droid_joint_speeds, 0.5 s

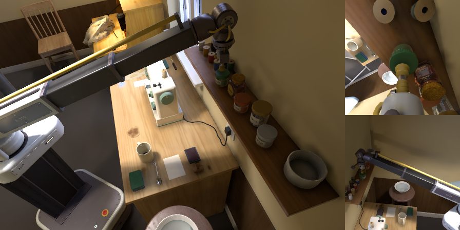R joints -37 107 242 252 0 -105 98, 802 565 65, 3 2 -100, 88 48 3, 40. Torso joints 701. Camera 1003 -78 560, -39 55 -74, 87 48 -10

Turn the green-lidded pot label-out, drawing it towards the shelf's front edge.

[0.01, 0.15, -0.113, -0.114, 0.00, 0.38, -0.01, 0.00, 0.000]
